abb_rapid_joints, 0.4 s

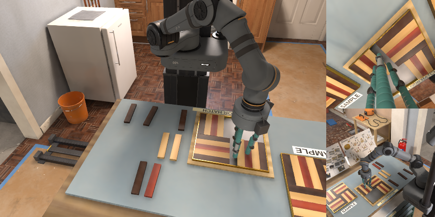R joints 25 -72 51 81 -15 56 34, 502 252 41, -1 -1 -100, -4 -100 1, 39. Torso joints 819. Base. Camera 1062 117 667, -75 -17 -64, -19 98 -4
MoveAbsJ [25.2,-72.0,51.3,81.4,-15.0,56.0,34.1], vmax, fine, tool0;
g_MoveTo 39.3;
Set_torso [818.7];
Set_base [0.0,0.0,0.0];

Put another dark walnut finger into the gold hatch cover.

MoveAbsJ [25.9,-72.7,50.0,82.3,-14.9,55.8,34.3], vmax, fine, tool0;
g_MoveTo 49.1;
Set_base [-0.1,0.1,0.0];
